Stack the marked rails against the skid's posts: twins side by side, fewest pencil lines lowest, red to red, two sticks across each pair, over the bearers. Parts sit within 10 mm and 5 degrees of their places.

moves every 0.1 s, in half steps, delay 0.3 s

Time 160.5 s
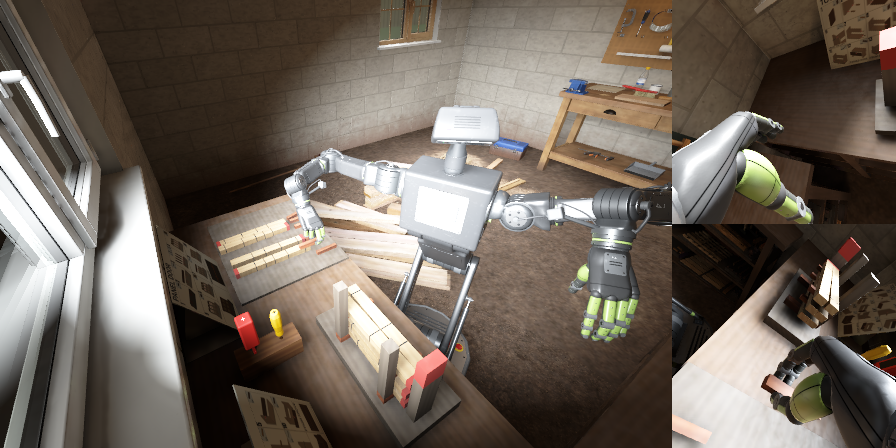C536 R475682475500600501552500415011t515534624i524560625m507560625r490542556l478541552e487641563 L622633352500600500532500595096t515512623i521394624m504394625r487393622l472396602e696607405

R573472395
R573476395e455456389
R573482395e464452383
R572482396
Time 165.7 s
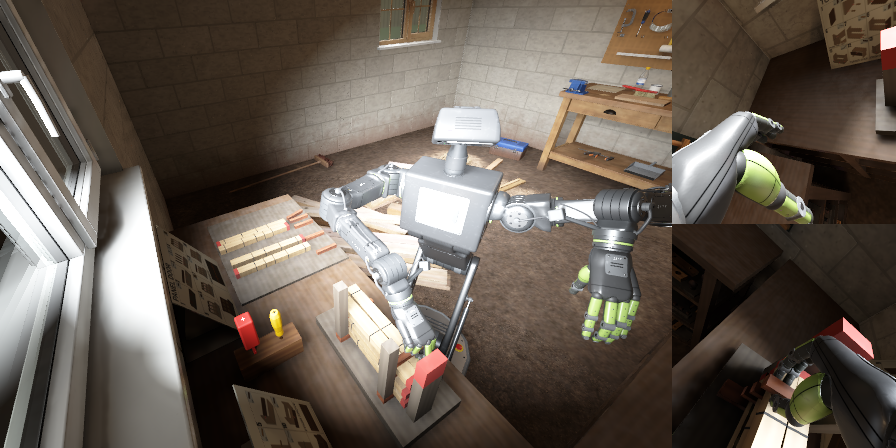C536 R544676359500600499553499415020t514529624i524564625m506564626r490543556l478542551e494624446 L622633352500600500532500595096t515512623i521394624m504394625r487393622l472396602e696607406

R507452525r500499504l501499505
R510462548r500501503
R492474574r500500502l500500503e458470548
R467486594e441478570
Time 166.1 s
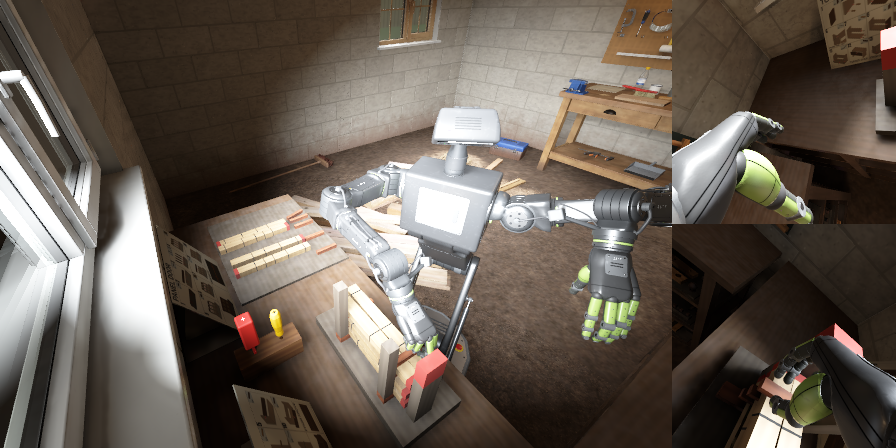C536 R544671360500600499553499415022t515529624i524565625m506566626r490541560l478539555e494622447 L622633352500600500532500595096t515512623i521394624m504394625r487393622l472396602e696607406

R445492602r500499502e433488588
R429498606e433500598
R427502605502500499500e438510603
R427506607r500499501e445518609
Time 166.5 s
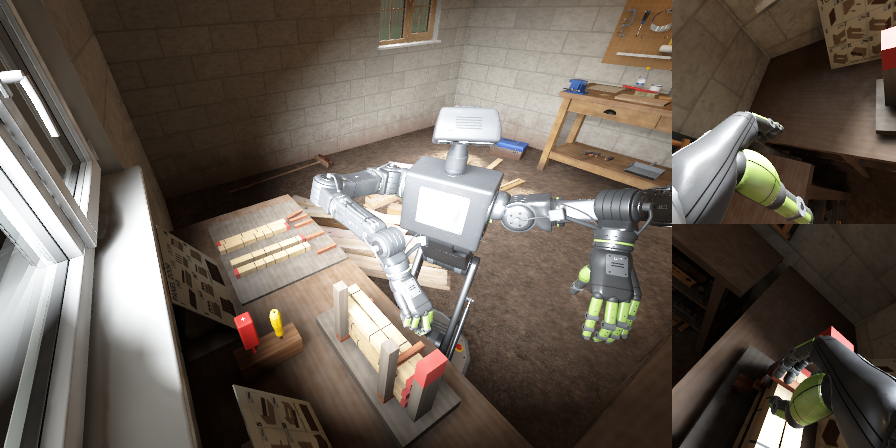C536 R541665377500600499553499415022t515528624i524565625m506566626r490541564l478539559e481616462 L622633352499600500532500595096t515512623i521394624m504394625r487393622l472396602e696607406

R430506608e454518616
R430508608502500499500e465520620
R430510608
R429510611
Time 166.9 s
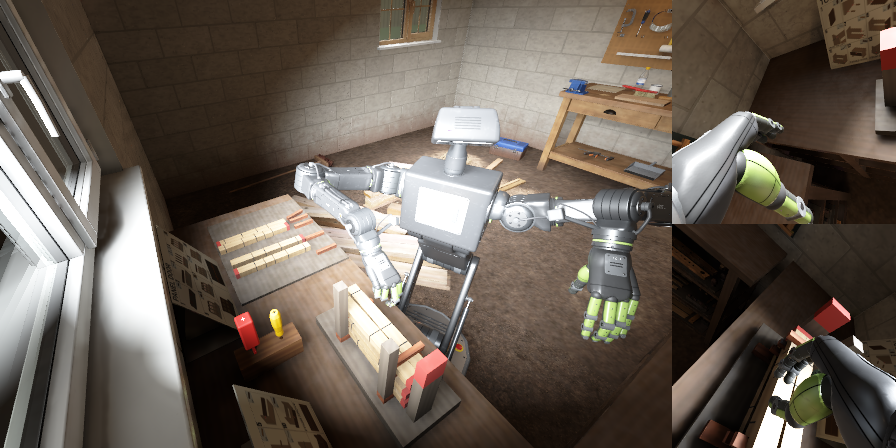C536 R527666396500600499553499415023t515528624i524565625m506566626r490541565l478539559e471618480 L622633352500600500532500595096t515512623i521394624m504394625r487393622l472396602e696607405

R430510608
R430512608
R432512609
R431512610
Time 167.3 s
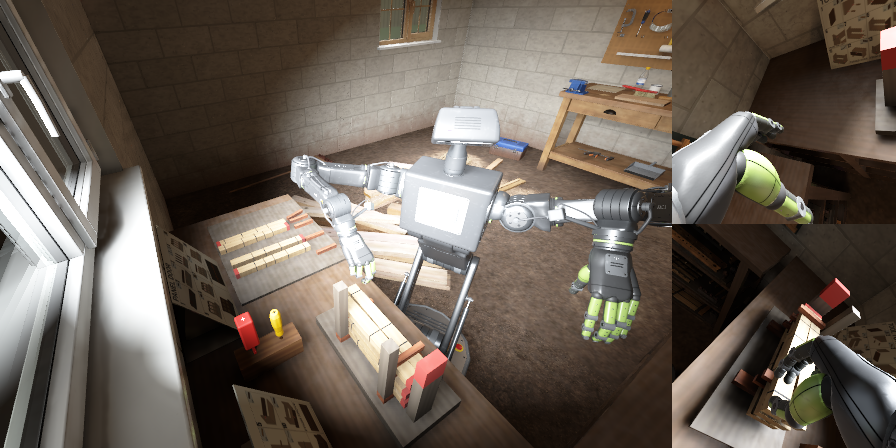C536 R511668419500600499553499415023t515528624i524565625m506566626r490540566l478539559e465624507 L622633352499600500532500595096t515512623i521394624m504394625r487393622l472396602e696607405

R432512607
R432512609
R435514610
R437516610
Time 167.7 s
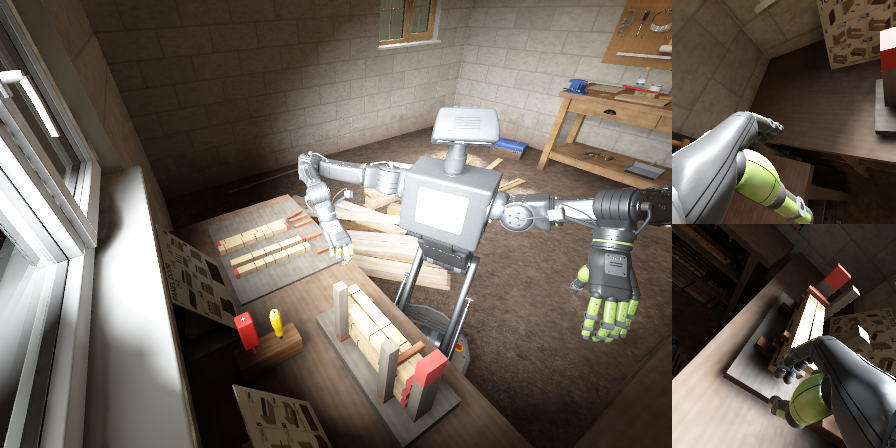C536 R495671445500600498553499415023t515528624i524565625m506566626r490540566l478539559e472634541 L622633352500600500532500595096t515512623i521394624m504394625r487393622l472396602e696607405

R439518611e561532571
R443520614e564534566
R447522614e562530556
R452526615e558522546
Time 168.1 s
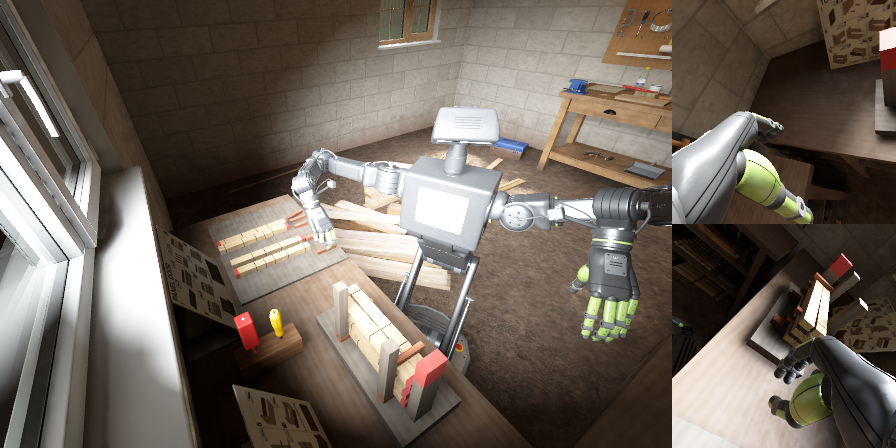C536 R481674468500600499553499415023t515528624i524565625m506566626r490540566l478539559e485640560 L622633352500600500532500595096t515512623i521394624m504394625r487393622l472396602e696607405

R458528614e555522539
R461528617
R466532620
R472534618
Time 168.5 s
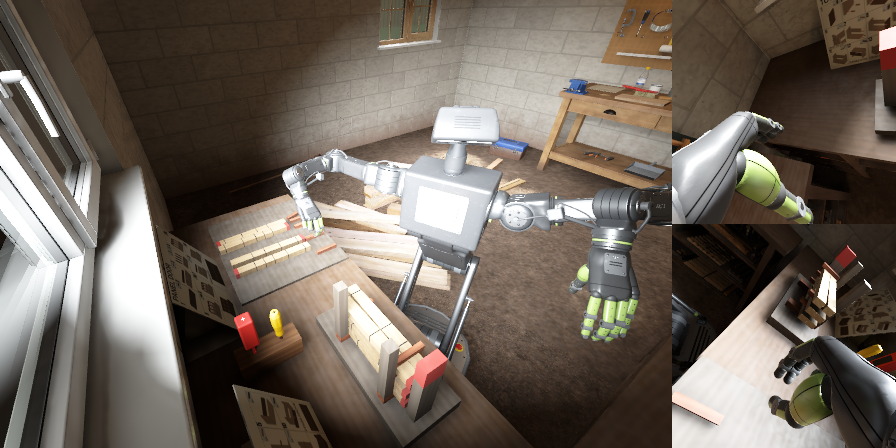C536 R471679490500600499553499415023t515528624i524565625m506566626r490540566l478539559e495645569 L622633352500600500532500595096t515512623i521394624m504394625r487393622l472396602e696607405

R476536618
R479536619e536508516
R481538619e528500513
R481538614e517480511
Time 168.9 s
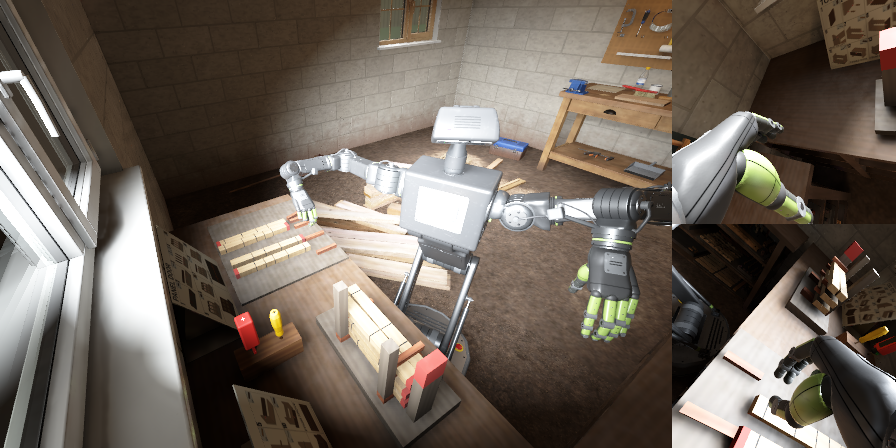C536 R463686515500600498553499415023t515528624i524565625m506566626r490540566l478539559e507648576 L622632352500600500532500595096t515512623i521394624m504394625r487393622l472396602e696607405

R483542607
R485544596
R489542562
R493536526
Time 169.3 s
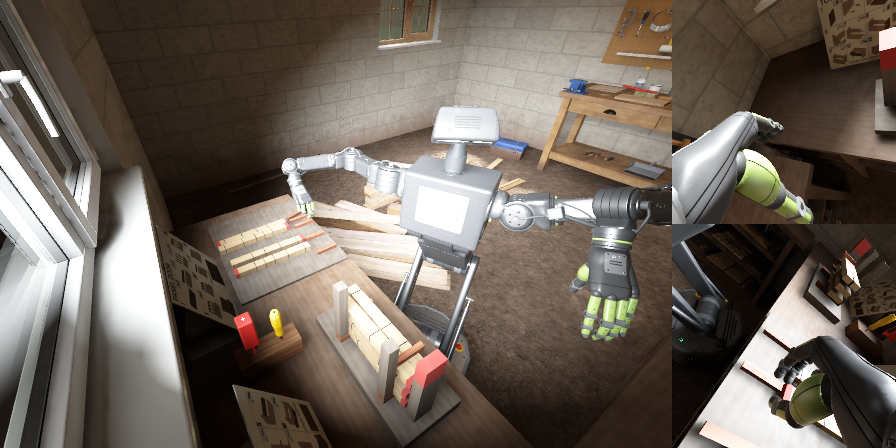C536 R459694541500600498553499415023t515528624i524565625m506566626r490540566l478539559e513647580 L622632352500600500532500595096t515512623i521394624m504394625r487393622l472396602e696607405

R496520506
hold
R501498497
R501498497
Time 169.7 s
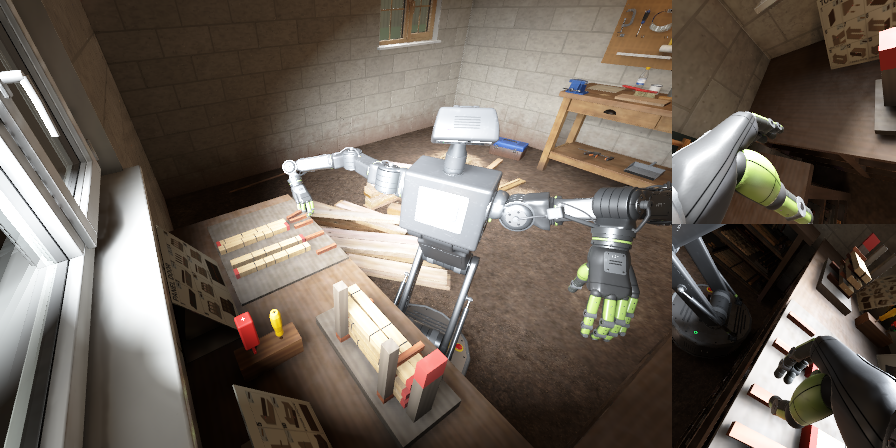C536 R457704556500600498553499415023t515528624i524565625m506566626r490540566l478539559e513648579 L622632352500600500532500595096t515512623i521394624m504394625r487393622l472396602e696607405

hold
hold
R500498496
R501498491
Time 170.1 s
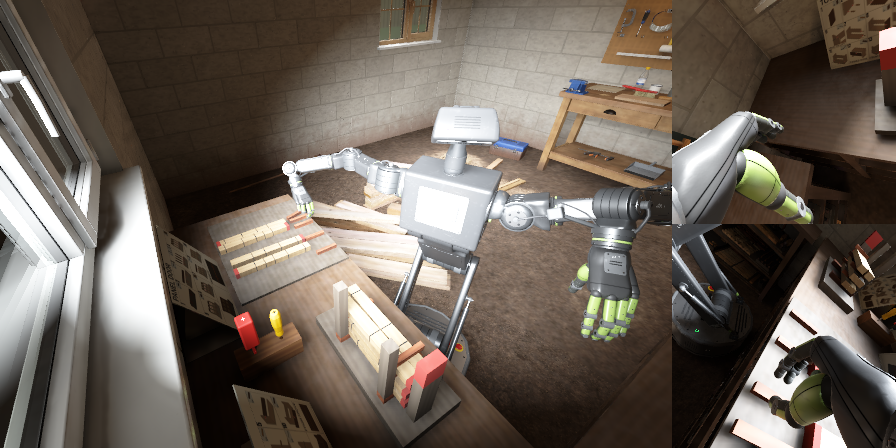C536 R457705556499600499553499415023t515528624i524565625m506566626r490540566l478539559e513648579 L622632352500600500532500595096t515512623i521394624m504394625r487393622l472396602e696607405

hold
hold
hold
R499514498500502500500
R499528498
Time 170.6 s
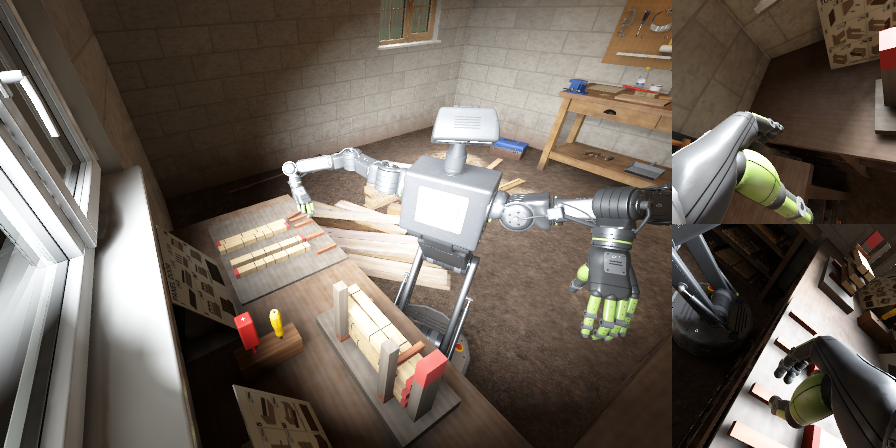C536 R457705555499600499553500415023t515528624i524565625m506566626r490540566l478539559e513648579 L622632352500600500532500595096t515512623i521394624m504394625r487393622l472396602e696607405

R499532498501502502500
R499528498
R499526498
R499522498
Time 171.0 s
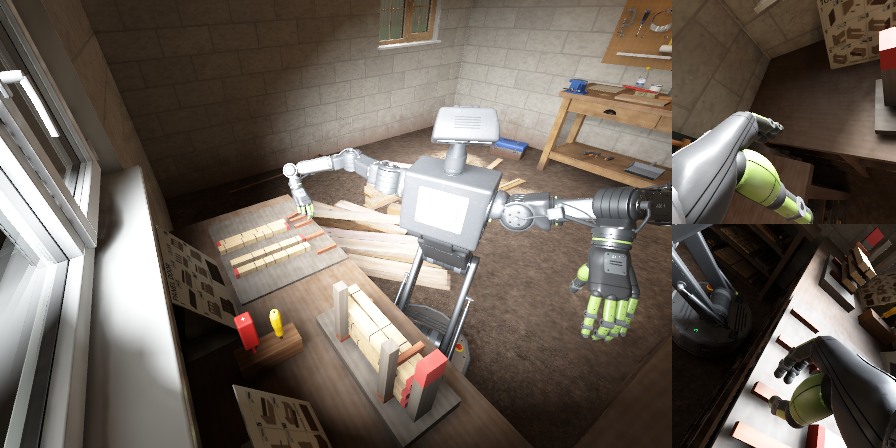C536 R457708555500600499552499415023t515528624i524565625m506566626r490540566l478539559e513649579 L622632352500600500532500595096t515512623i521394624m504394625r487393622l472396602e696607405

R499516498
R499510498
R501506497
hold
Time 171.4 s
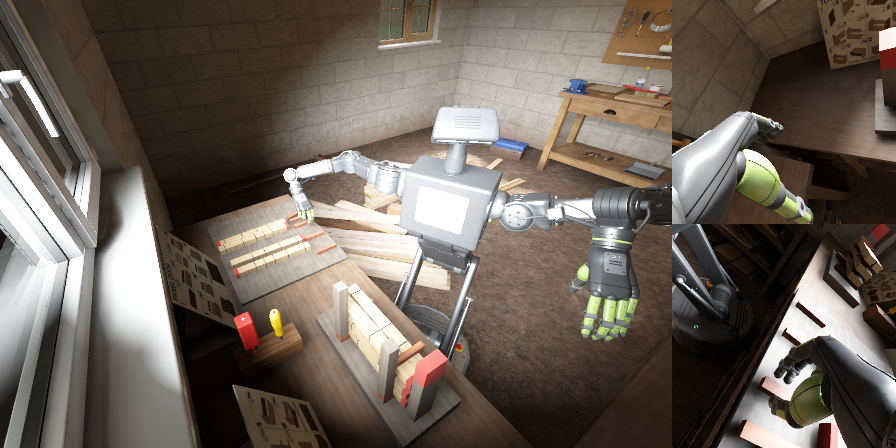C536 R457714556499600499552500414023t515528624i524565625m506566626r490540566l478539559e513651579 L622632352500600500532500595096t515512623i521394624m504394625r487393622l472396602e696607405

hold
hold
R499498498t500503500i500495500m500494499
hold
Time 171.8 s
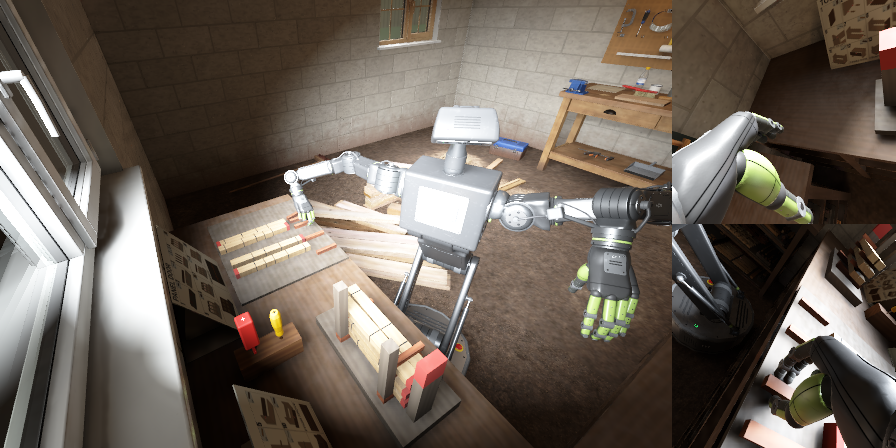C536 R457716556499600499552500414023t515528624i524565625m506566626r490540566l478539559e512652579 L622632352500600500532500595096t515512623i521394624m504394625r487393622l472396602e696607405

R499500498t500503501i500495500m500495500
Rt500503500i500495500m500496500
Rt500504500
Rt500502499i499499499m500499499
Rt500509497i499497498m500497498r500501499l500500499
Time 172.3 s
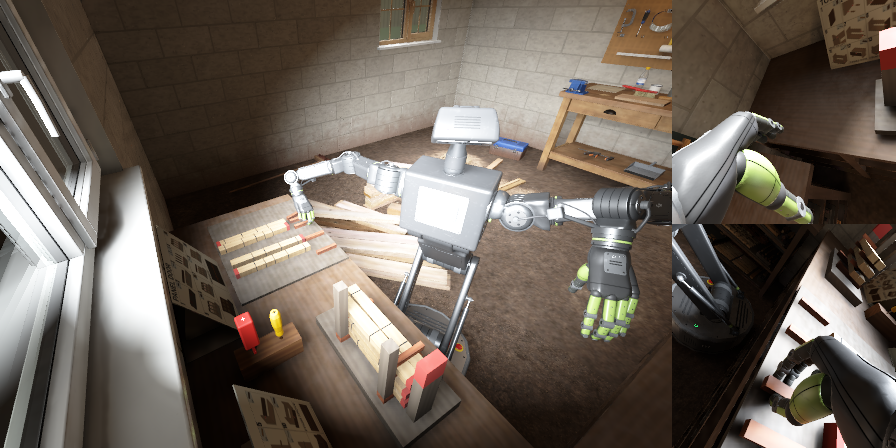C536 R457716556499600499552500414015t515531624i524561625m506561625r490540566l478539559e512652578 L622632352500600500532500595096t515512623i521394624m504394625r487393622l472396602e696607405

R499494498t501514495i499495497m500495497r500500497l501500497
R499468498t501516495i499493498m500493497
R500438496t501514496r500500497l501501497
R502424484r500500497l501501498
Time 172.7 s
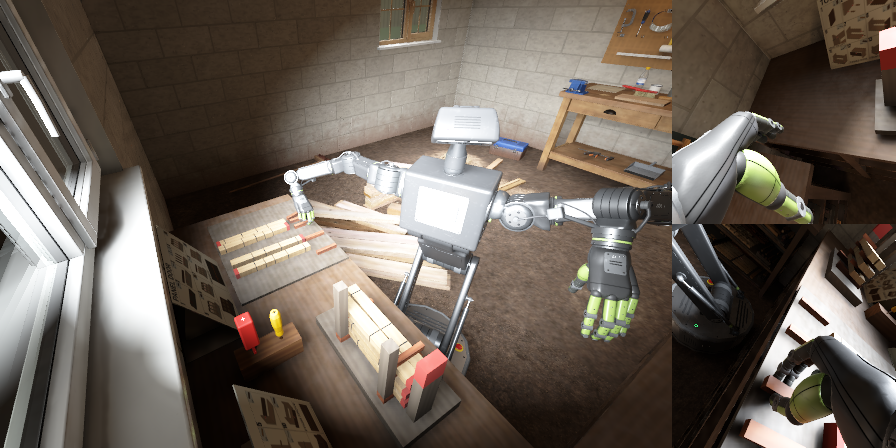C536 R457716556499600499552500414012t515533624i524559625m506560625r490540565l479539558e512652578 L622632352500600500532500595096t515512623i521394624m504394625r487393622l472396602e696607405

R507422467l500501498
R512432436r500500497l500500498
R516446406
R518452390r500500497l500501498e492502497
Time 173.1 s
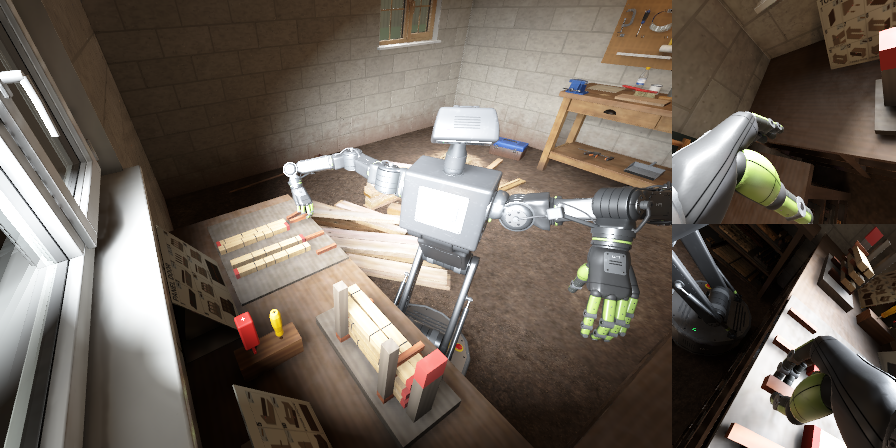C536 R457701552499600499552500414011t515533624i524559625m507560625r491540561l479540555e514647580 L622632352500600500532500595096t515512623i521394624m504394625r487393622l472396602e696607405

R520452385499500498500
R522454384
R524456384r499501499l500501498
R529460384
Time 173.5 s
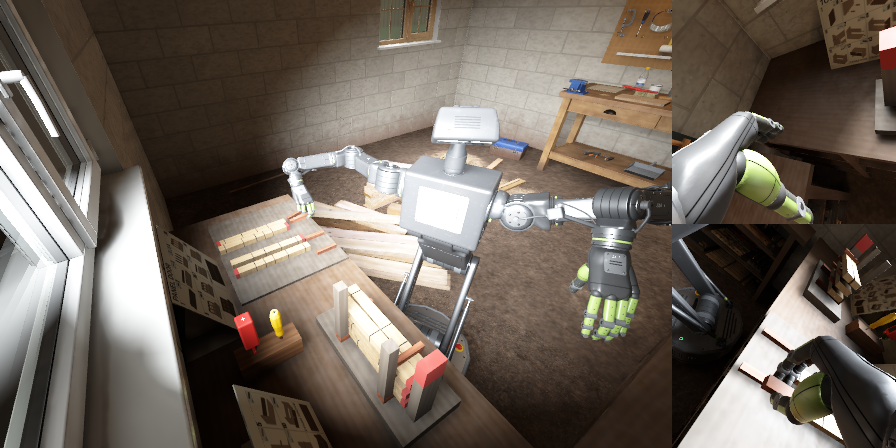C536 R461691534499600500552501414011t515533624i524559625m507560625r491540559l479540553e514646580 L622632352500600500532500595096t515512623i521394624m504394625r487393622l472396602e696607405

R532462387
R534464387r500501499
R536466386e444492466
R538468385e439494459
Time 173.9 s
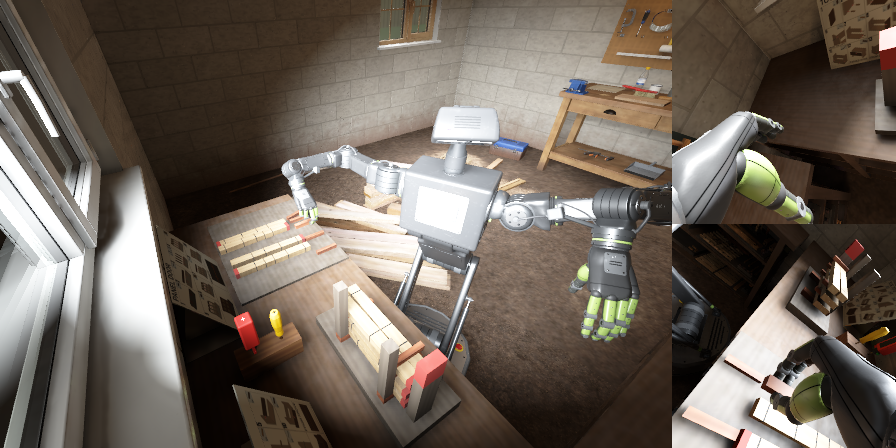C536 R467682509499600500552500415011t515533624i524559625m507560625r490541557l478542551e507644577 L622632352500600500532500595096t515512623i521394624m504394625r487393622l472396602e696607405

R540468386t502514496r500502499
R543472387
R545476387
R548476390
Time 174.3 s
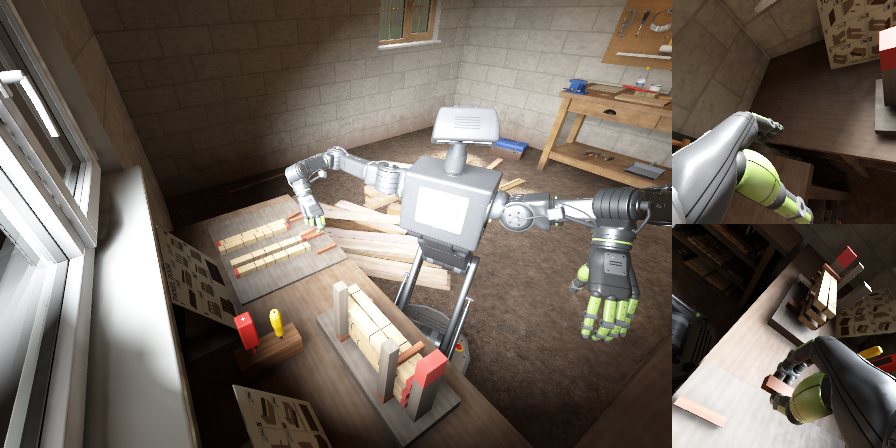C536 R477674482499600500552500415011t515533624i524559625m507560625r490542556l478542551e491641566 L622632352500600500532500595096t515512623i521394624m504394625r487393622l472396602e696607405

R553480392
R559484392
R565488394
R568490397e456476390
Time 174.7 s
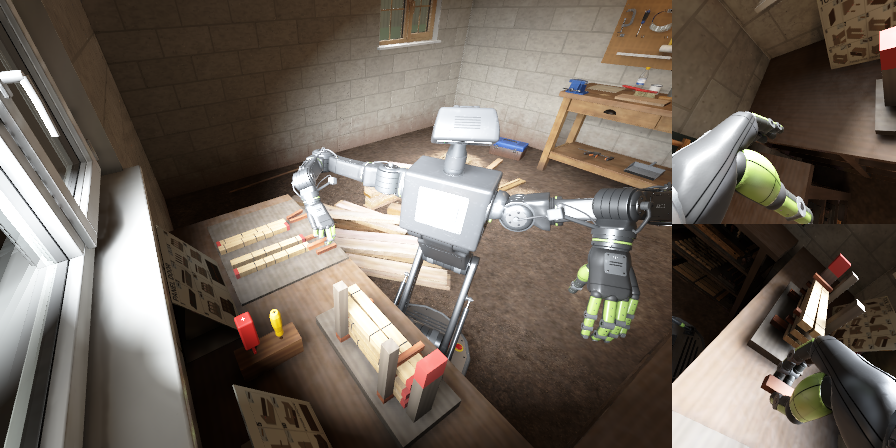C536 R486670461500600500552500415011t516533624i524559625m507560625r490543556l478542551e480637554 L622633352500600500532500595096t515512623i521394624m504394625r487393622l472396602e696607405

R571494400e465470387
R575498405
R579502410
R579504416
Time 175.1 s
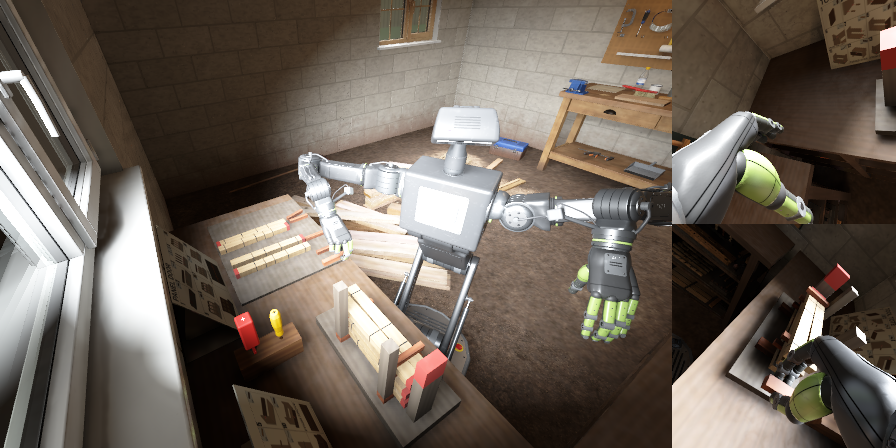C536 R500667438500600500552500415011t516533624i524559625m507560625r490543556l478542551e468632532 L622633352500600500532500595096t515512623i521394624m504394625r487393622l472396602e696607405

R574506425
R556506444e509484417
R537504467
R517500487
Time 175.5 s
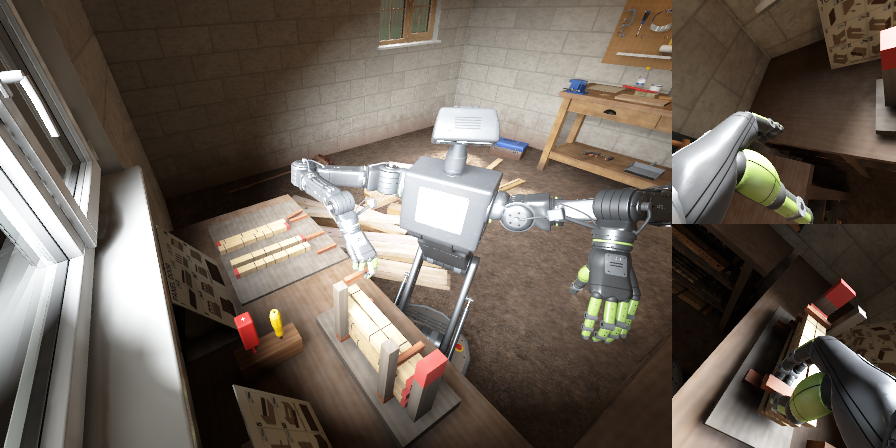C536 R520668417500600500552500415011t516533624i524559625m507560625r490543556l478542551e465626500 L622633352500600500532500595096t515512623i521394624m504394625r487393622l472396602e696607405

R504498499
hold
hold
hold
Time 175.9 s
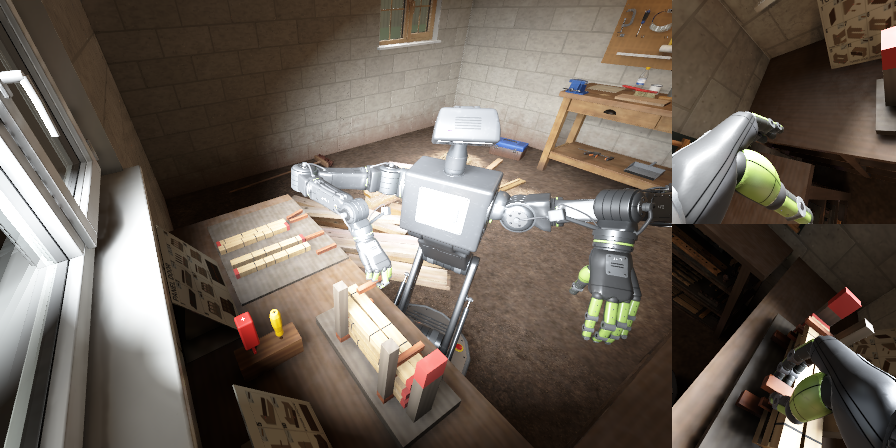C536 R525669412500600500552500415011t516533624i524559625m507560625r490543556l478542551e466625493 L622633351500600500532500595096t515512623i521394624m504394625r487393622l472396602e696607405

hold
R500498504
R501498508
hold
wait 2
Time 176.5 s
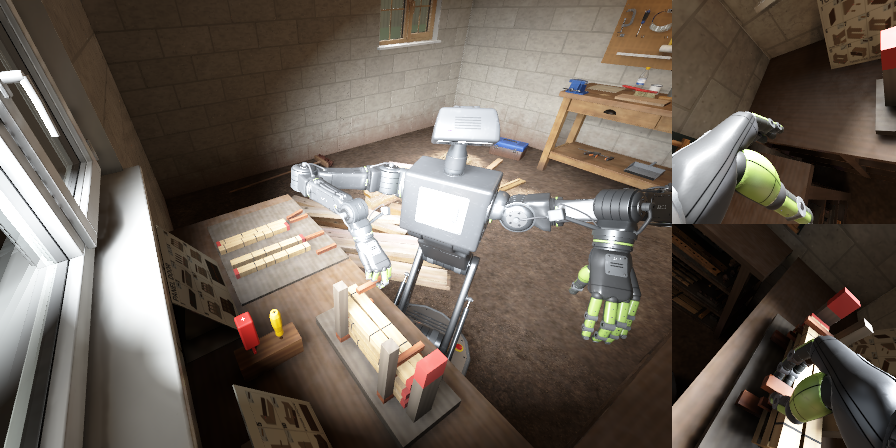C536 R525669412500600500552500415011t516533624i524559625m507560625r490543556l478542551e466625493 L622633351500600500532500595096t515512623i521394624m504394625r487393622l472396602e696607405

R483502489
R469506475
R463512469500502500500
R463516471
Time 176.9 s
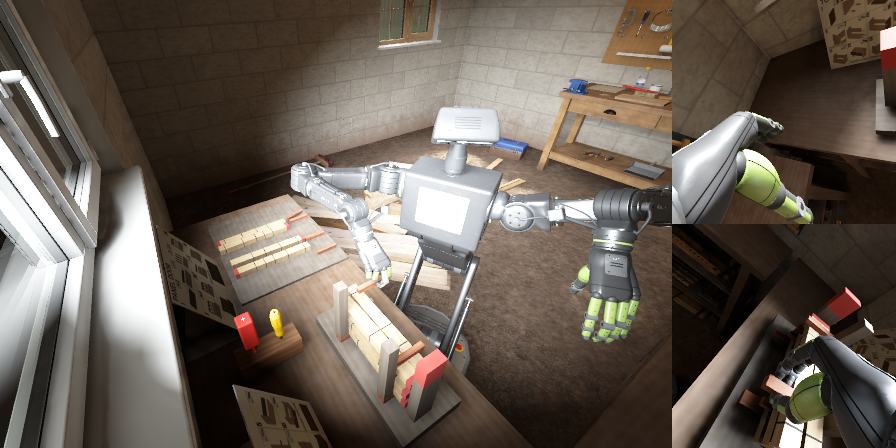C536 R525669412500600500552500415011t516533624i524559625m507560625r490543556l478542551e466625493 L622633352500600500532500595096t515512623i521394624m504394625r487393622l472396602e696607405

R475518480
R488518490
R495518498
R498516501
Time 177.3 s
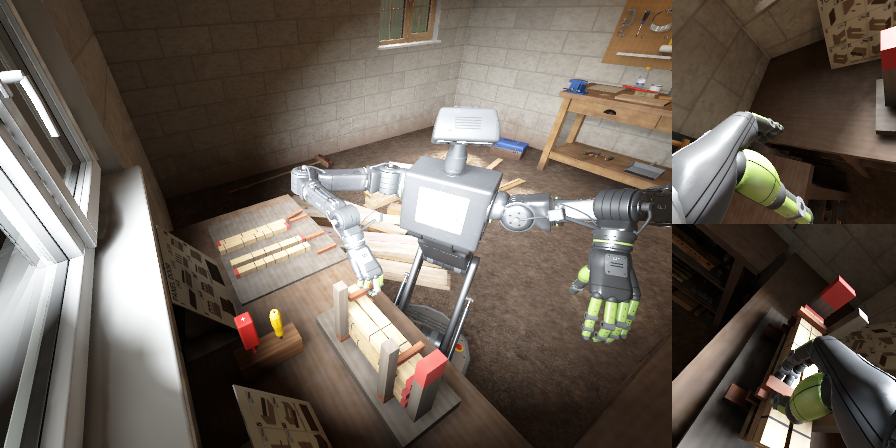C536 R518672406500600500551500414011t516533624i524559625m507560625r490543556l478542551e466627491 L622633352500600500532500595096t515512623i521394624m504394625r487393622l472396602e696607405

R499508503
hold
hold
Rt501510497i499494498m499495498
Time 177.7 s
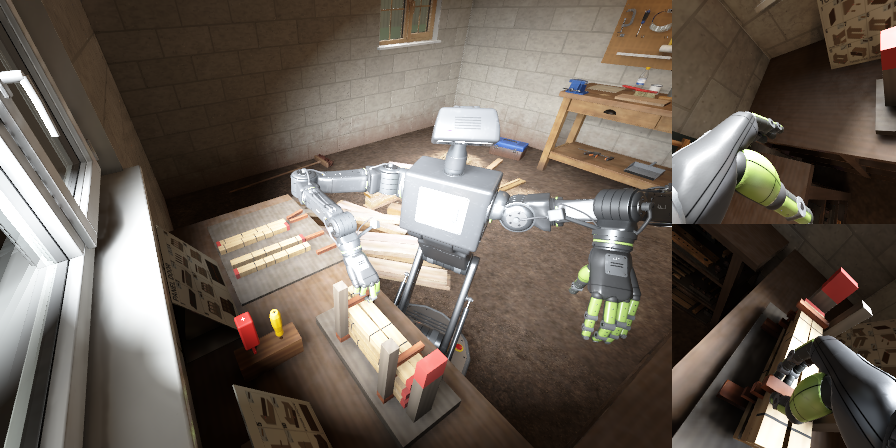C536 R516676404500600500551500414011t516533624i524559625m507560625r490543556l478542551e466630490 L622633352500600500532500595096t515512623i521394624m504394625r487393622l472396602e696607405

Rt500503499i500498499m500498499
Rt500499500i500501500m500501500
Rt500497500i500504500m500503500
Rt500496500i500505500m500505500
hold
Ri500502500
R500492504t500491500i500507500m500507500r500499502l500499501
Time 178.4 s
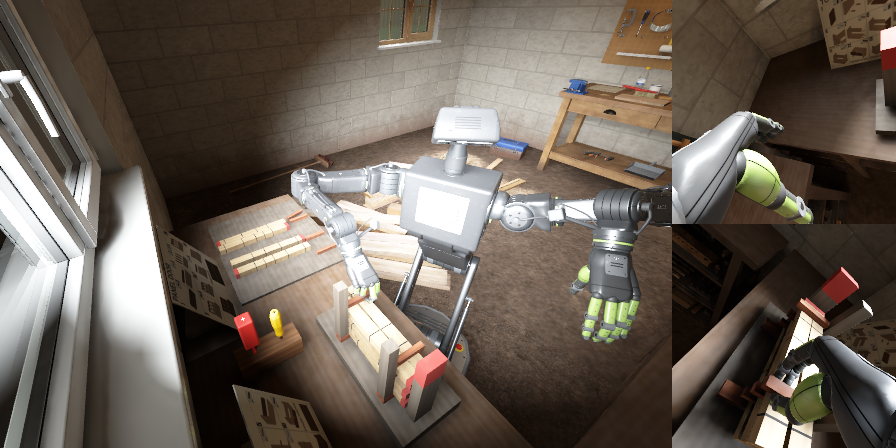C536 R516676404500600499551499414015t516531624i524561625m506561625r490543556l478542551e466630491 L622633352500600500532500595096t515512623i521394624m504394625r487393622l472396602e696607405

R501470504t500484500i500511500m500511500r500497503l500498505e501484502
R503452507t500488500r500499505l500499504e501476504
R508452527t499494500r500499503l501498504e499476520
R508466550t499500500r500501505l501499505
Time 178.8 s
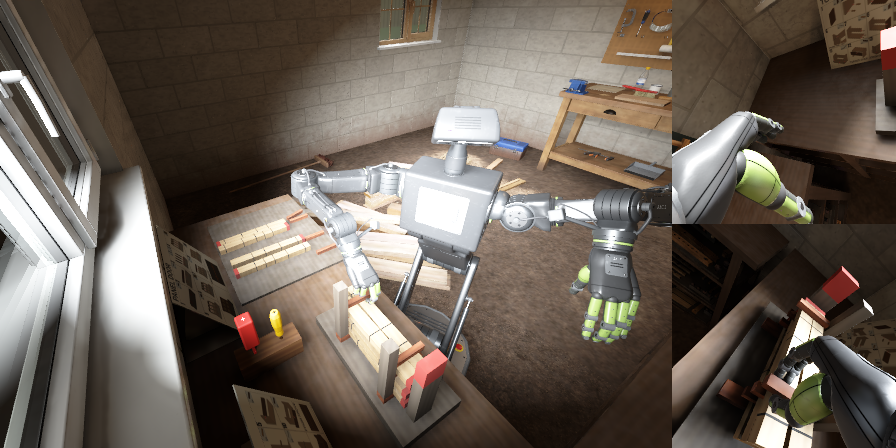C536 R516676404500600500551500414023t516528624i524566625m506566625r490543556l478542551e466630491 L622633352500600500532500595096t515512623i521394624m504394625r487393622l472396602e696607405

R483486573r500499505
R452504587r500499505
R425520590
R409526588
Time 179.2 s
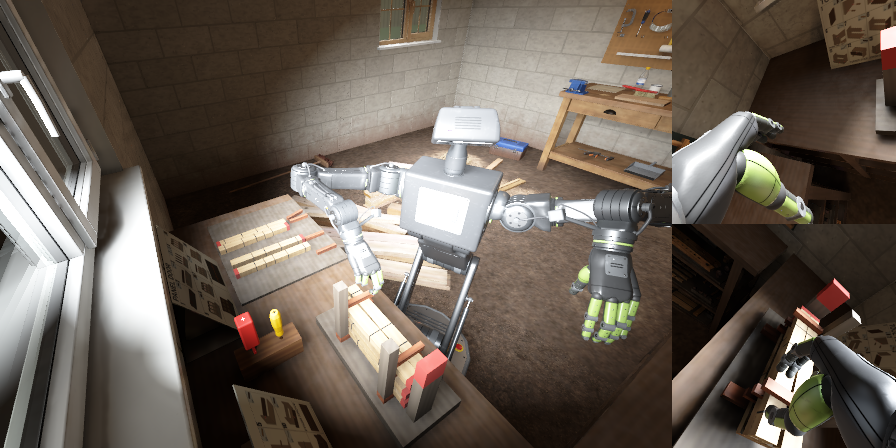C536 R517667409500600499551500414044t515517624i524575625m506576625r490541561l479539556e466625495 L622633351500600500532500595096t515512623i521394624m504394625r487393622l472396602e696607405

R405528588
R407528587
R407528587
R407528587
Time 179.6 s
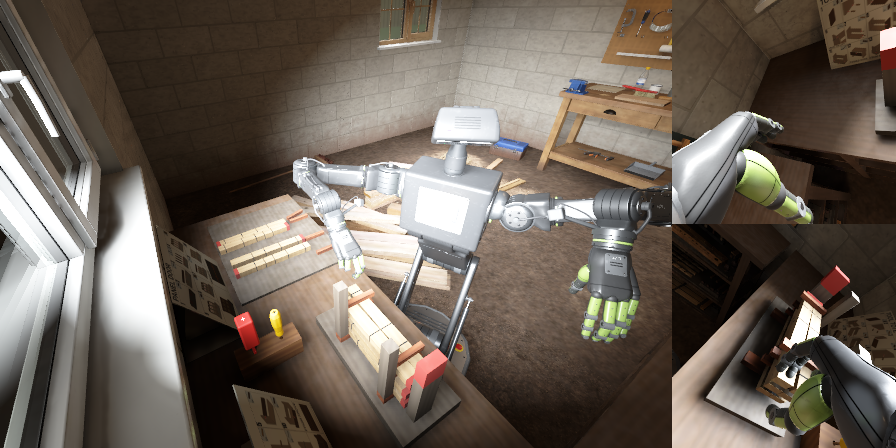C536 R500671430500600499551499414043t515517624i524575625m506576625r490540566l479539559e466633525 L622633352500600500532500595096t515512623i521394624m504394625r487393622l472396602e696607405

R406528585
R406528585
R406526585
R406526585
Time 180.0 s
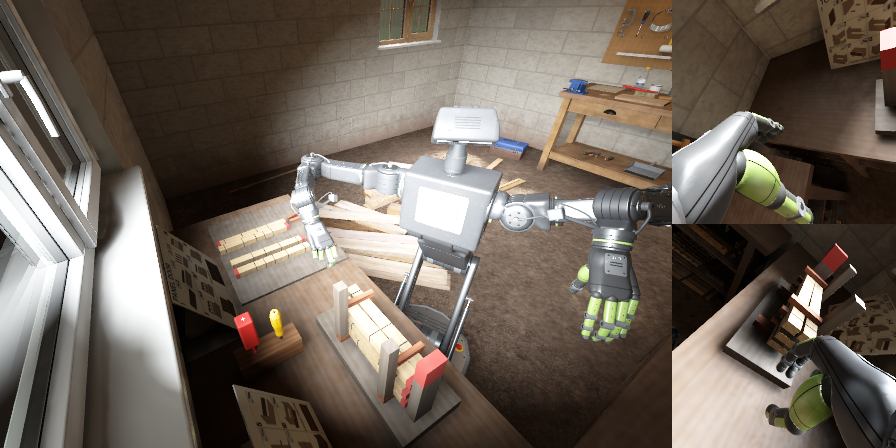C536 R482677446500600499551499414043t515517624i524575625m506576625r490540566l479539559e471636540 L622633352500600500532500595096t515512623i521394624m504394625r487393622l472396602e696607405

R404528586
R406528585
R408528584e505508507 Le499500498
R408528584
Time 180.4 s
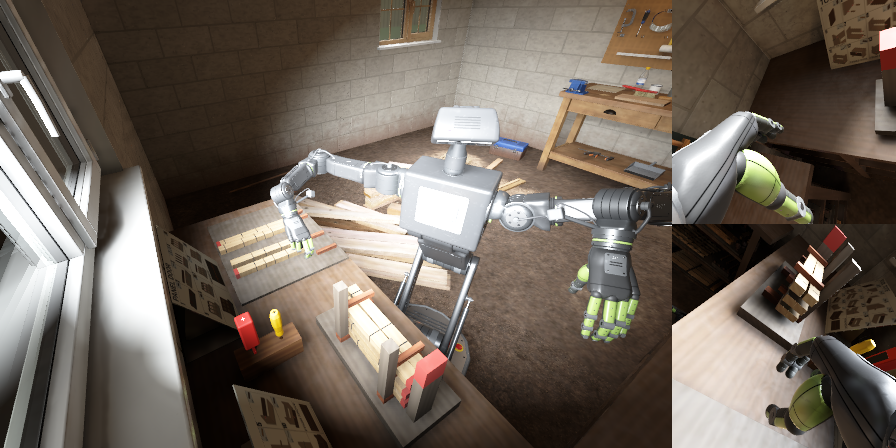C536 R461683465500600499551499414043t515517624i524575625m506576625r490540566l479539559e478636551 L622633352500600500532500595096t515512623i521394624m504394625r487393622l472396602e696607405

R407526582
R408530584503500501500
R411532581
R422536570
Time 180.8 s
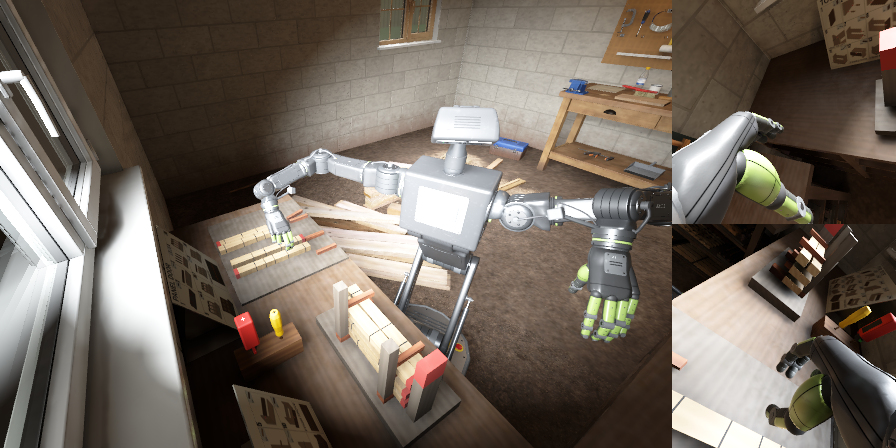C536 R438690485500600498551499414043t515517624i524575625m506576625r490540566l479539559e478637552 L622632352500600500532500595096t515512623i521394624m504394625r487393622l472396602e696607405

R450538543
R477532519
R493518505
R500504500
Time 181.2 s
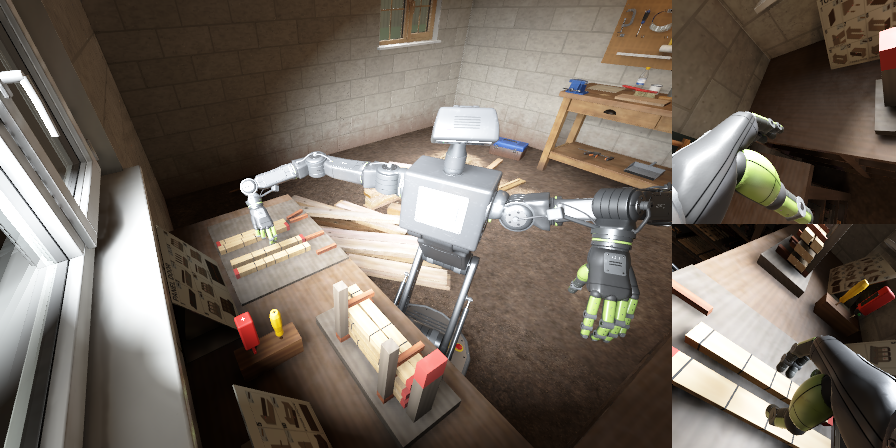C536 R420698502500600499551499414043t515517624i524575625m506576625r490540566l479539559e472638542 L621632352500600500532500595096t515512623i521394624m504394625r487393622l472396602e696607405

hold
hold
hold
hold
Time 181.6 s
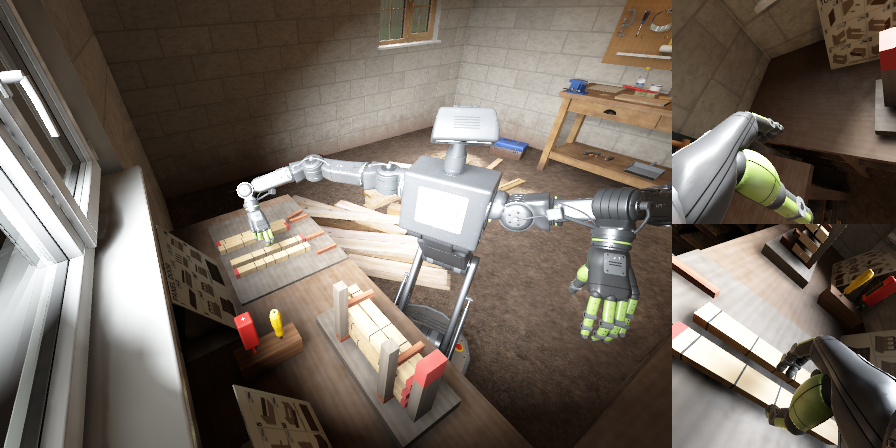C536 R418702503500600499551499414043t515517624i524575625m506576625r490540566l479539559e472638541 L622633352500600500532500595096t515512623i521394624m504394625r487393622l472396602e696607405

R503496497
hold
R503498497
hold
hold
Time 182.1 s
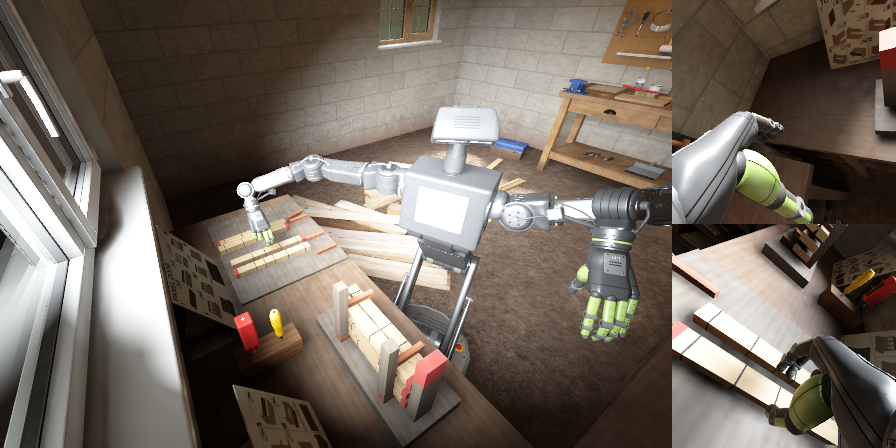C536 R418702503500600499551500414043t515517624i524575625m506576625r490540566l479539559e472638541 L621633352500600500532500595096t515512623i521394624m504394625r487393622l472396602e696607405

hold
R502512499500502500500
R503528497498502501500
R503532497
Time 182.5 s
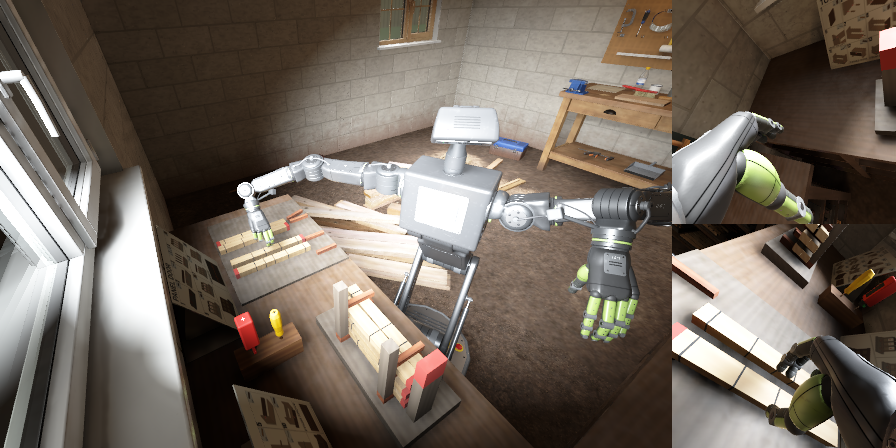C536 R418702502500600499551500414043t515517624i524575625m506576625r490540566l479539559e472638541 L622633352500600500532500595096t515512623i521394624m504394625r487393622l472396602e696607405

R504530499
R502526499
R501522502
R498518505
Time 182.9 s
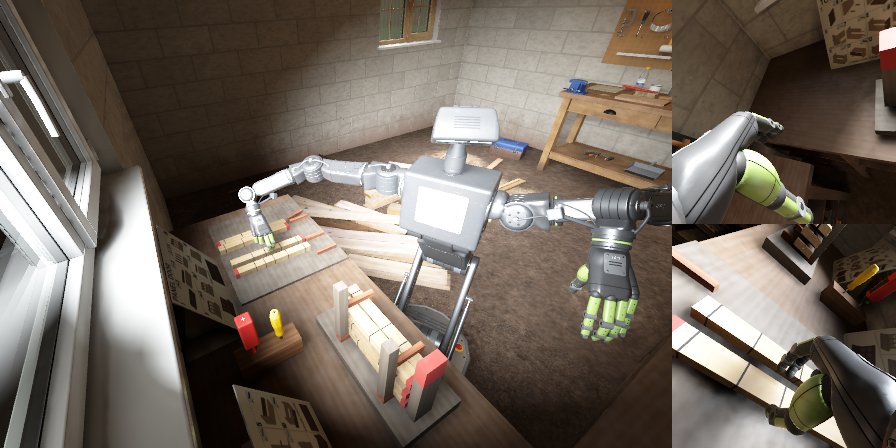C536 R418708502500600498550499413043t515517624i524575625m506576625r490540566l479539559e472639540 L622633352500600500532500595096t515512623i521394624m504394625r487393622l472396602e696607405

R497514508
R498506507
hold
Rm500500501
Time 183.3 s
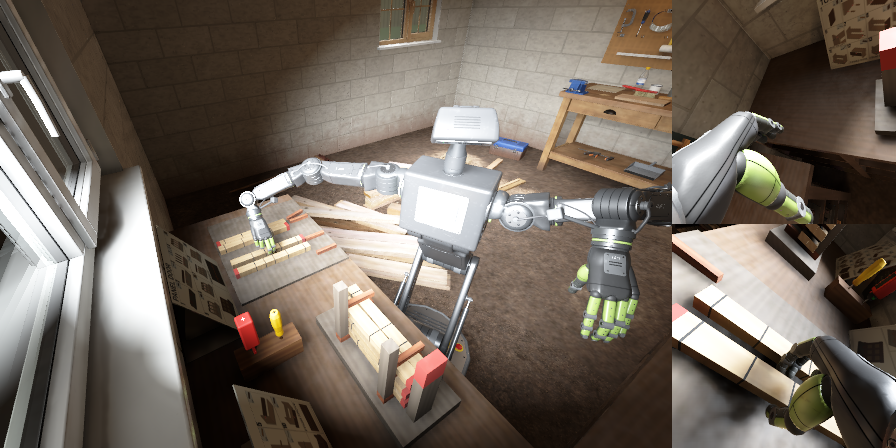C536 R418713502500600498550499413043t515517624i524575625m506576625r490540566l479539559e471641538 L622633352500600500532500595096t515512623i521394624m504394625r487393622l472396602e696607405

hold
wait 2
Rt500512500i500489500m500488499
R502500499
Rt500511500i500498500m500497499
